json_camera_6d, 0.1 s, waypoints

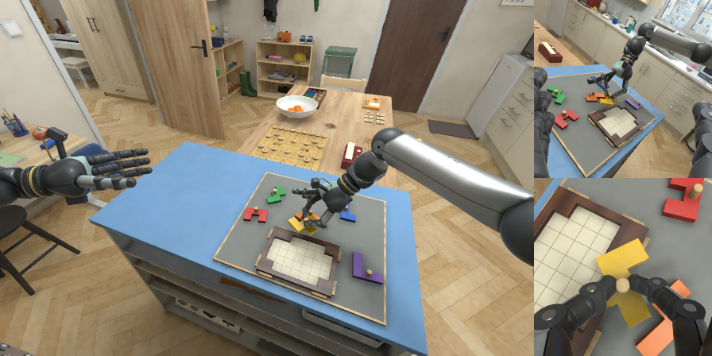R 120 122 687, -61 65 46, -17 -67 72, 7, tips 0 -14 144, 23 99 132, 0 11 146, -23 99 132. L -271 -15 474, 96 -13 26, 29 32 -90, 126, tips 0 76 145, 23 -74 147, 0 -74 147, -23 -74 147. Camera 1493, 0 -76 -65
{"right": {"position": [0.120, 0.122, 0.687], "rotation": [-0.774, -0.360, -0.521, -0.172, -0.672, 0.720], "gripper": 0.007, "thumb": [0.000, -0.014, 0.144], "index": [0.023, 0.099, 0.132], "middle": [0.000, 0.011, 0.146], "ring": [-0.023, 0.099, 0.132]}, "left": {"position": [-0.271, -0.015, 0.474], "rotation": [-0.035, -0.939, -0.343, 0.291, 0.319, -0.902], "gripper": 0.126, "thumb": [0.000, 0.076, 0.145], "index": [0.023, -0.074, 0.147], "middle": [0.000, -0.074, 0.147], "ring": [-0.023, -0.074, 0.147]}}

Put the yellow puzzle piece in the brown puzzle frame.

{"right": {"position": [0.112, 0.130, 0.679], "rotation": [-0.739, -0.282, -0.611, -0.325, -0.645, 0.691], "gripper": 0.000, "thumb": [0.000, 0.005, 0.135], "index": [0.023, 0.103, 0.129], "middle": [0.000, -0.018, 0.129], "ring": [-0.023, 0.103, 0.129]}, "left": {"position": [-0.271, -0.015, 0.474], "rotation": [-0.035, -0.938, -0.344, 0.291, 0.320, -0.902], "gripper": 0.126, "thumb": [0.000, 0.076, 0.145], "index": [0.023, -0.074, 0.147], "middle": [0.000, -0.074, 0.147], "ring": [-0.023, -0.074, 0.147]}}
